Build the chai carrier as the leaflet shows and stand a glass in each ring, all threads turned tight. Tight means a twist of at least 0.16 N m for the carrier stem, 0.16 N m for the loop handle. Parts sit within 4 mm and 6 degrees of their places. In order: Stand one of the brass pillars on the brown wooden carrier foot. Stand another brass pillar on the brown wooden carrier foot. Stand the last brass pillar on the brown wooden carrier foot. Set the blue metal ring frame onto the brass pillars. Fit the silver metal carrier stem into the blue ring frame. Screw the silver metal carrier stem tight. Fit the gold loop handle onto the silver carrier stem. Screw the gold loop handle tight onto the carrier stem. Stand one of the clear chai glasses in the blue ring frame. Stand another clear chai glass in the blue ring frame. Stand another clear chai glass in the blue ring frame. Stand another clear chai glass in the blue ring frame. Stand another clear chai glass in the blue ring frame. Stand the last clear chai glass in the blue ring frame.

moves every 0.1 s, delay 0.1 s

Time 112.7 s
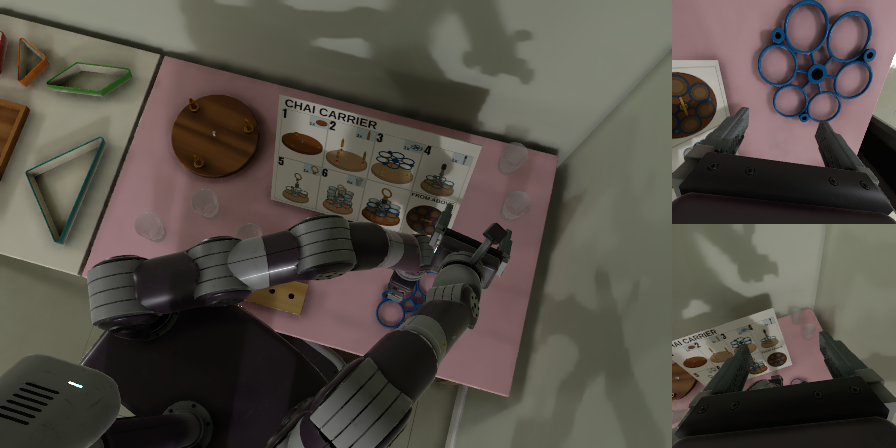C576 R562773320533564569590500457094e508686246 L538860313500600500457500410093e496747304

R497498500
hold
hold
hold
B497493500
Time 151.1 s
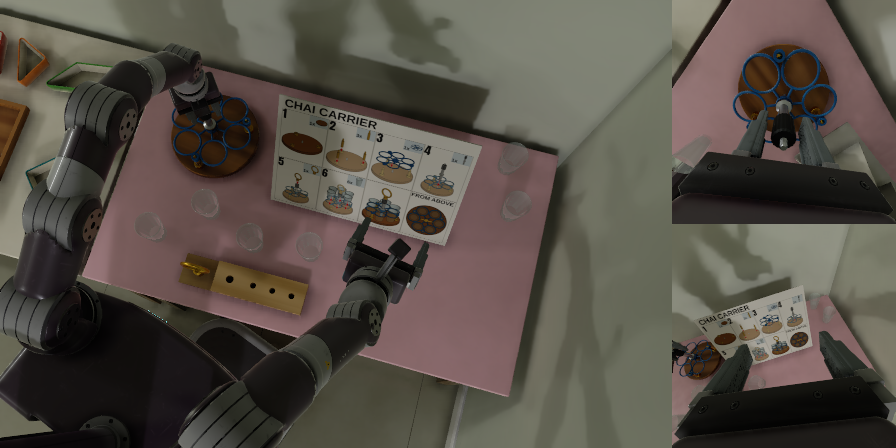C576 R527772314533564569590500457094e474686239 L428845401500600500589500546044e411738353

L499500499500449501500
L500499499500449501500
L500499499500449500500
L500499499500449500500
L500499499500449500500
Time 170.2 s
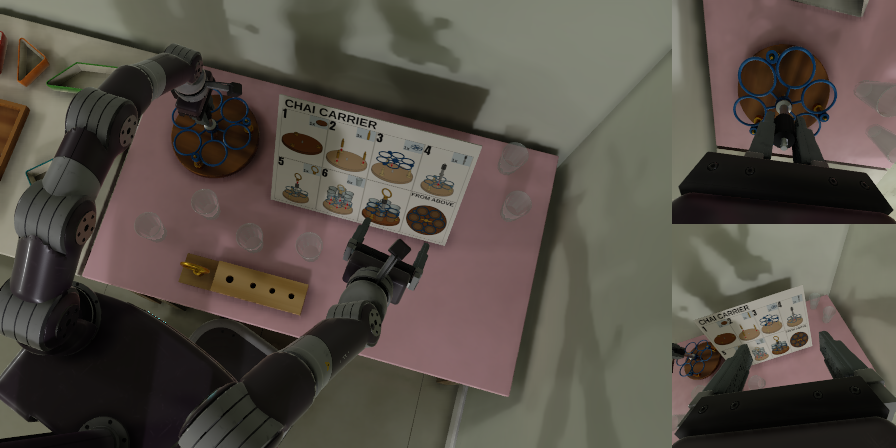C576 R527772314533564570590500457094e474686239 L428845401499600500463500407027e411741352

L500503499500554500500
L500503499500554500500
L500503499500554500500
L500503499500554500500
L500503499500555500500
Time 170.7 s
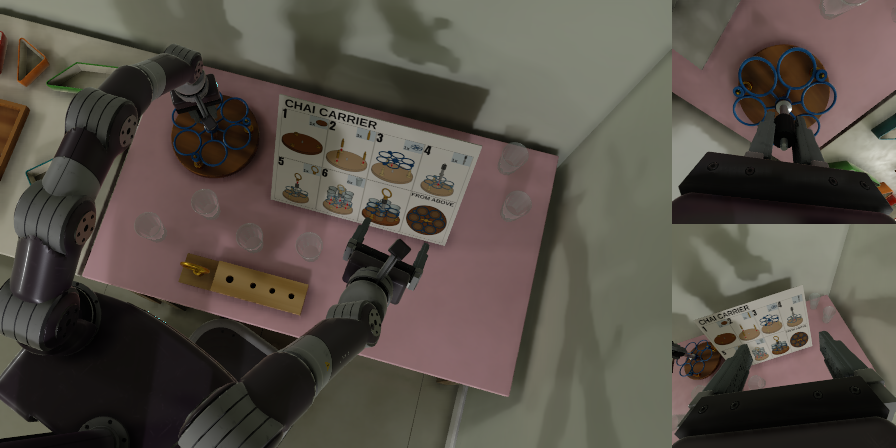C576 R527772314533564570590500457094e474686239 L428845401500600500401500483027e411741352

L500503499500555500500
L500503499499554500500
L500503499499554500500
L500503498500554500500
L500503498500554500500
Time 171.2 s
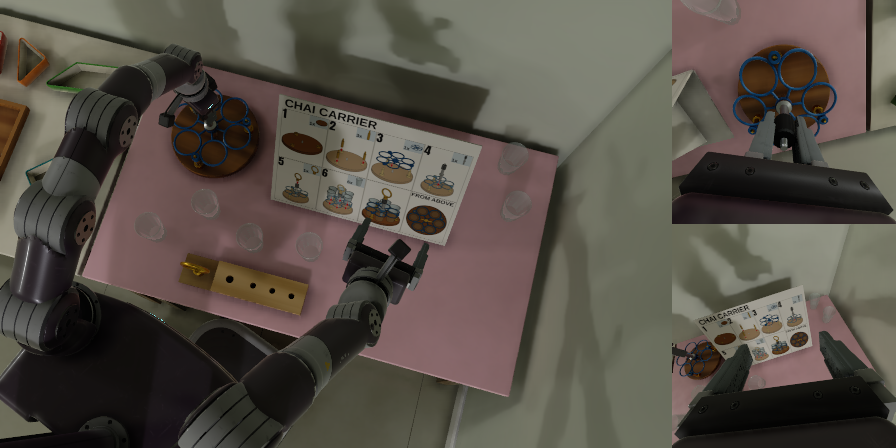C576 R527772314533564570590500457094e474686239 L428845401500600500434500575027e411741352

L500503499499554500500
L500502499500555500500
L500502498500555500500
L500502499500554500500
L500502499500554500500
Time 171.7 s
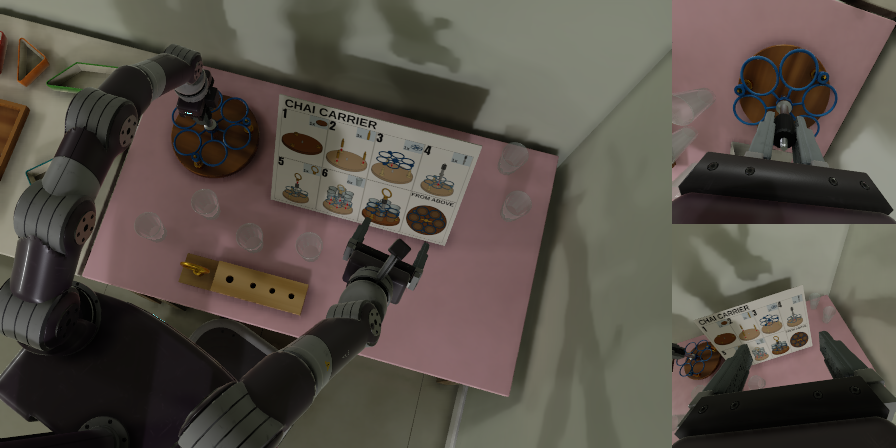C576 R527772314533564569590500457094e474686239 L428845401500600500530500595027e411741352

L500503498500554500500
L500503499500554500500
L500503499500554500500
L500503498500555500500
L500503499500551500500
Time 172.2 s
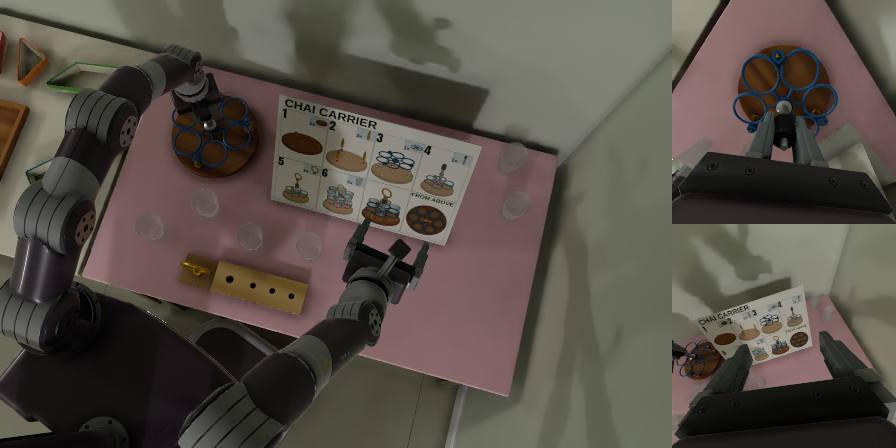C576 R527772314533564570590500457094e474686239 L428846401500600500597500524027e411741352

L500503499500532500500
hold
hold
hold
L500501498500500500517
L500500498500497500500
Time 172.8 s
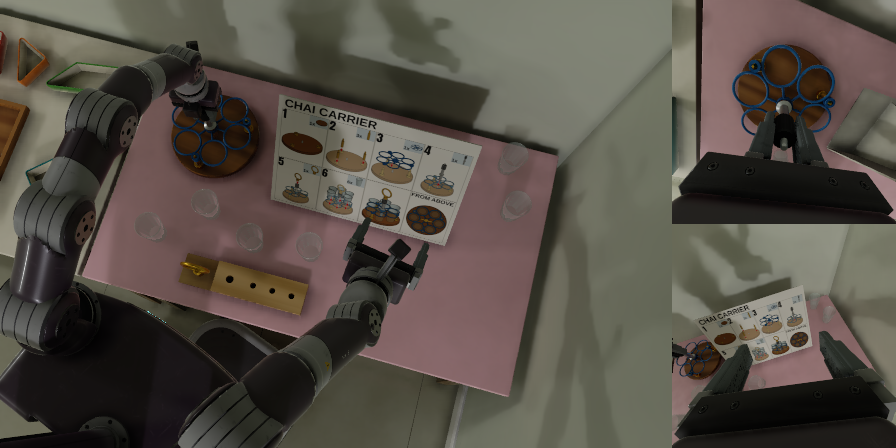C576 R527772314533564570590500457094e474686239 L428846401500600500599500486027e411741352

L500500499500479500500
L500498499500460500500
L499498498500452500500
L499499498500450500500
L500499499500450500500
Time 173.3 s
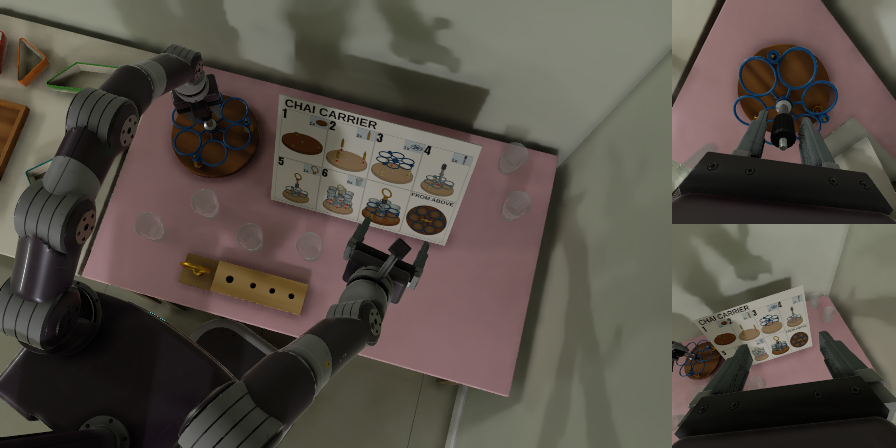C576 R527772314533564569590500457094e474686239 L428846401500600500593500536044e411741352

L500499500500450500500
L500499500500450500500
L500499499500450500500
L499499498500450500500
L499499499500450501500
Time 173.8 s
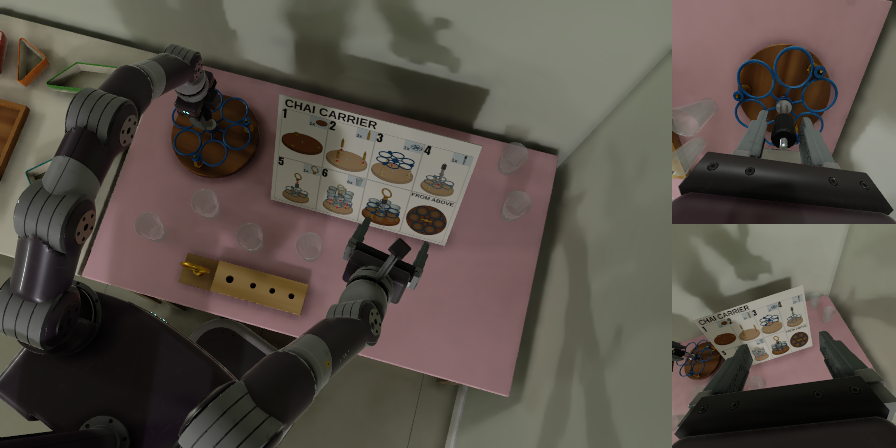C576 R527772314533564569590500457094e474686239 L428846401500600500525500597044e411741352

L500499499500450501500
L500499499500451500500
L500499499500451500500
L500499499500450500500
L500499499500450500500
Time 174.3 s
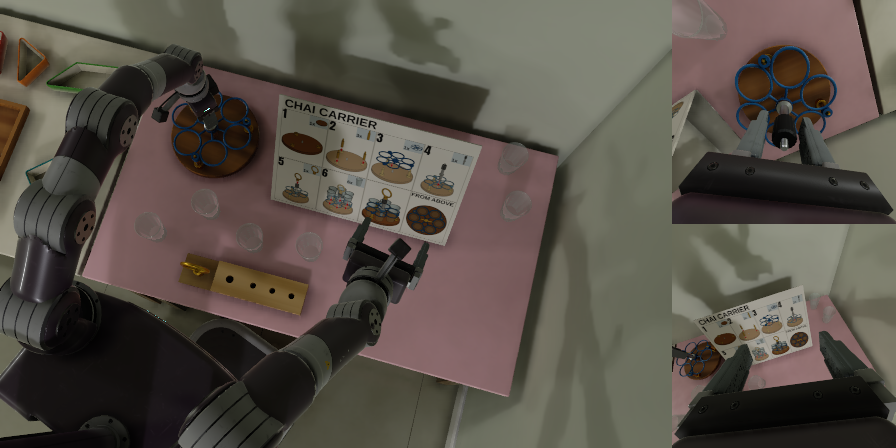C576 R527772314533564569590500457094e474686239 L428846401500600500435500576044e411741352

L499499499500450500500
L499499499500450500500
L500499499500450500500
L500499499500450500500
L500499499500454500500
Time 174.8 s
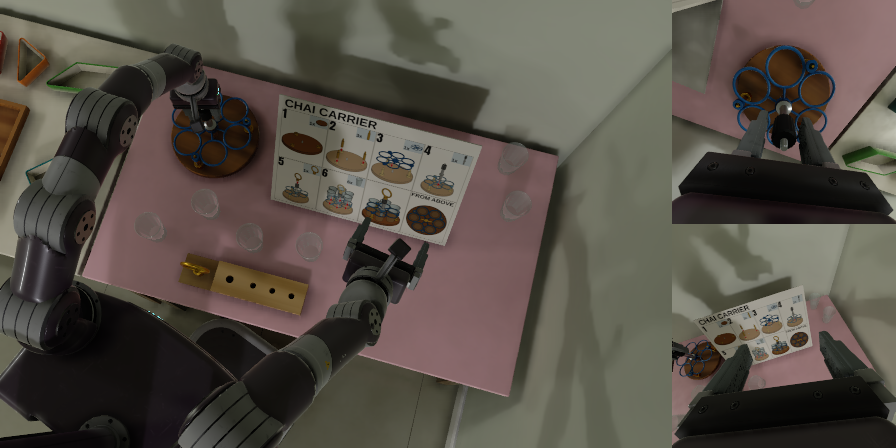C576 R527772314533564569590500457094e474686239 L428846401500600499400500491044e411741352

L500499499501471500500
hold
L500499499500499500500
L499499499500500500460
L499499499500500500460
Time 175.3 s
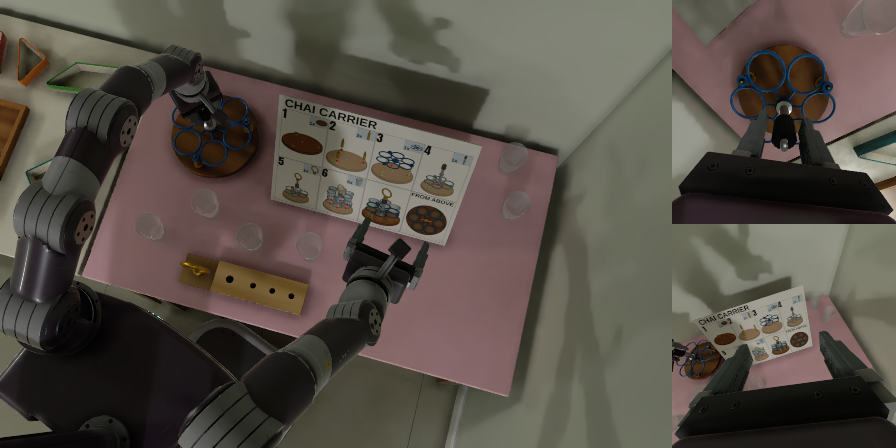C576 R527772314533564569590500457094e474686239 L428846401500600500414500449044e411741352

L500499499500500500467
hold
L500499499500502500500
L500500499500508500500
L500501499500517500500
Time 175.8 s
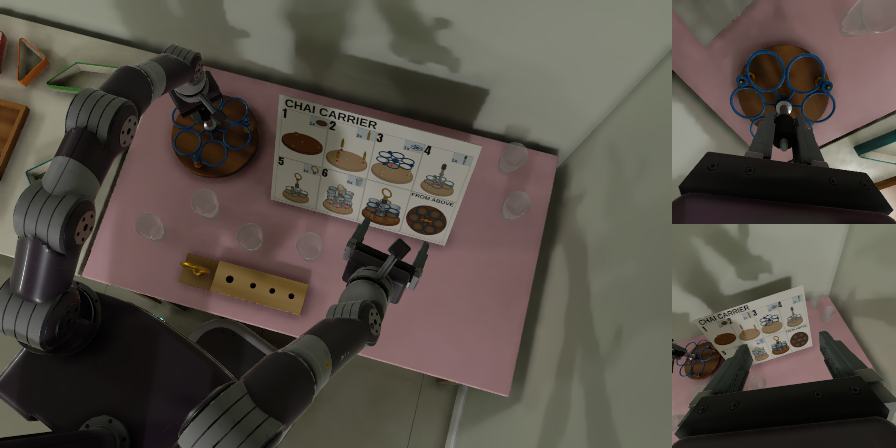C576 R527772314533564569590500457094e474686239 L428846401500600500413500451027e411741352

L500502499500533500500e501501502
L500502499500547500500
L500502499500553500500
L500502499500555500500
L500502499500555500500
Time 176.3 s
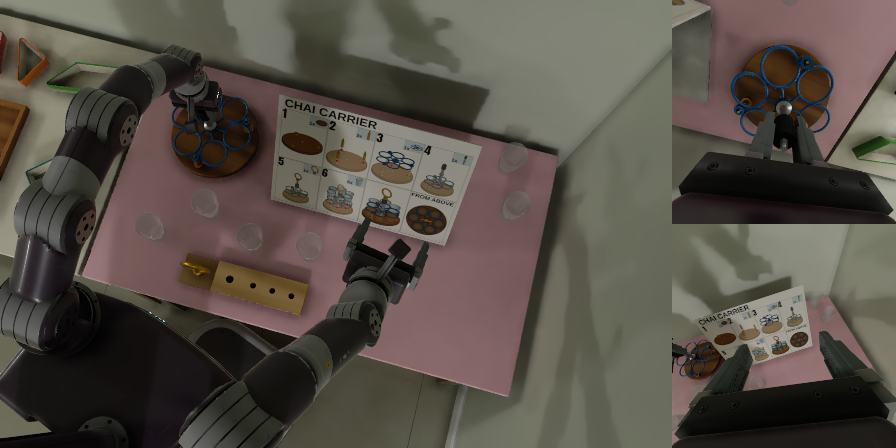C576 R527772314533564570590500457094e474686239 L428846401500600500403500524027e411741352

L500502499500555500500
L500502499500555500500
L500502499500555500500
L500502499500555500500
L500502499500554500500
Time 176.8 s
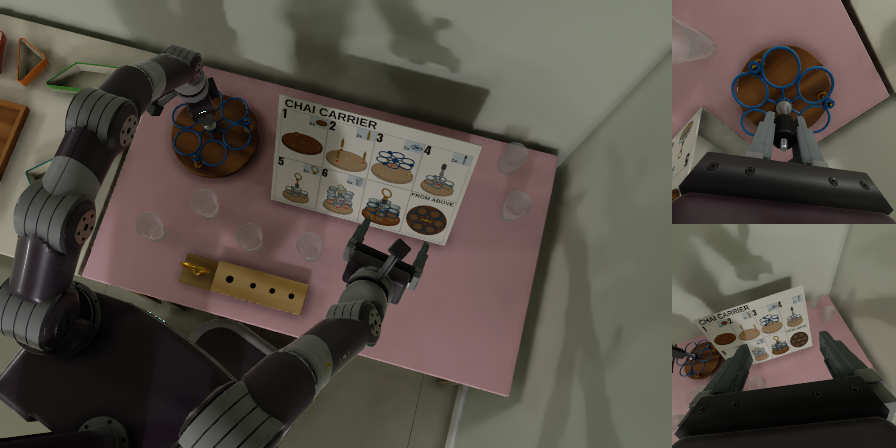C576 R527772314533564569590500457094e474686239 L428846401500600500472500596027e411741352

L500502499500554500500
L500502498500555500500
L500502498500556500500
L500502499500552500500
L500501499500533500500
